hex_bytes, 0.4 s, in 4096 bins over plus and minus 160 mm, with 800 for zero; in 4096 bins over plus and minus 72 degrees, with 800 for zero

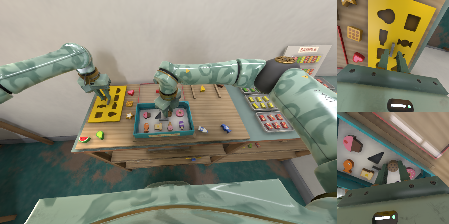R 1 442 296, 0 100 0, 66 0 75, 29. L -314 423 375, 0 100 0, -100 0 -7, 22. Base. Camera 488, 0 83 56, 100 0 0

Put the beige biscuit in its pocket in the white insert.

7FA807829800800800C86800800800800800800CCE800800800
